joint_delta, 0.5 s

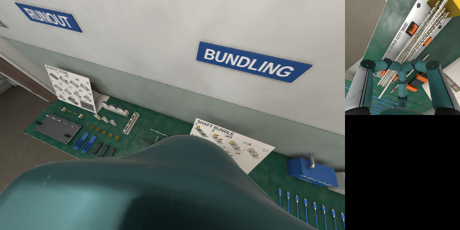R joints 87 5 101 -40 -105 -96, 36 -322 862, 3 1 -100, 100 -2 3, 3, tips 0 -13 137, 7 4 137, -7 4 137. Torso joints 763. Base. Camera 92 16 1639, 46 13 -88, 27 -96 0

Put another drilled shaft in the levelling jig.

R491519431487507570497t500504498i495497496m504497497 B500500500
